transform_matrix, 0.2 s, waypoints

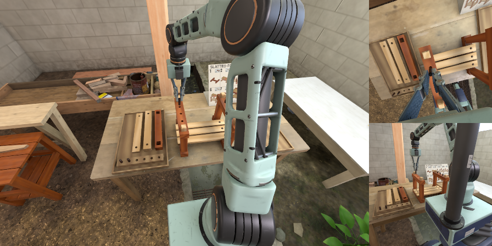R 562 67 1013, 0 0 -100, -1 -100 0, 11. Base. Camera -3 124 1458, 65 -10 -75, -15 -99 0
matrix: 1.000 -0.012 -0.003 0.562 -0.012 -1.000 0.002 0.067 -0.003 -0.002 -1.000 1.013; gripper: 0.011
base: 0.000 0.000 0.000

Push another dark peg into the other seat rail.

matrix: 1.000 -0.012 0.000 0.562 -0.012 -1.000 -0.001 0.067 0.000 0.001 -1.000 1.006; gripper: 0.000
